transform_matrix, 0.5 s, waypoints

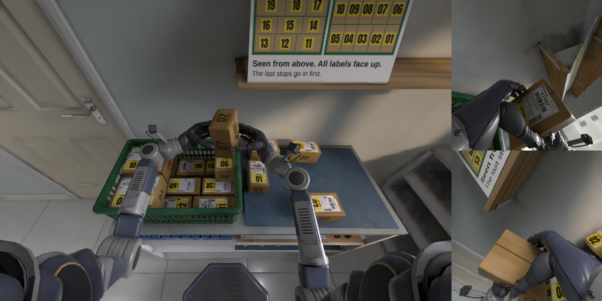R 520 -35 334, 26 97 0, 97 -26 0, 96, tips 15 -12 123, 20 105 124, 4 104 125, -13 104 122, -28 97 106. L 537 33 330, -24 -96 13, -97 24 -1, 96, tips 15 14 122, 21 -107 124, 4 -107 125, -13 -106 122, -28 -102 103. Base. Head 0 50. Camera 111 0 748, 64 0 -77, 0 -100 0
right matrix: -0.002 0.967 0.257 0.520 0.004 -0.257 0.967 -0.035 1.000 0.003 -0.004 0.334; gripper: 0.096; thumb: 0.015 -0.012 0.123; index: 0.020 0.105 0.124; middle: 0.004 0.104 0.125; ring: -0.013 0.104 0.122; little: -0.028 0.097 0.106
left matrix: 0.020 -0.970 -0.242 0.537 0.131 0.243 -0.961 0.033 0.991 -0.013 0.132 0.330; gripper: 0.096; thumb: 0.015 0.014 0.122; index: 0.021 -0.107 0.124; middle: 0.004 -0.107 0.125; ring: -0.013 -0.106 0.122; little: -0.028 -0.102 0.103
base: 0.000 0.000 0.000
head: 0.000 0.871

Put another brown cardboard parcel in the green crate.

right matrix: 0.000 0.965 0.263 0.520 0.004 -0.263 0.965 -0.036 1.000 0.001 -0.004 0.334; gripper: 0.087; thumb: 0.016 0.019 0.128; index: 0.020 0.092 0.128; middle: 0.005 0.093 0.126; ring: -0.013 0.099 0.123
left matrix: 0.019 -0.970 -0.242 0.536 0.129 0.242 -0.962 0.032 0.991 -0.013 0.130 0.330; gripper: 0.088; thumb: 0.015 -0.005 0.126; index: 0.021 -0.097 0.127; middle: 0.004 -0.099 0.126; ring: -0.013 -0.100 0.122; little: -0.028 -0.100 0.104
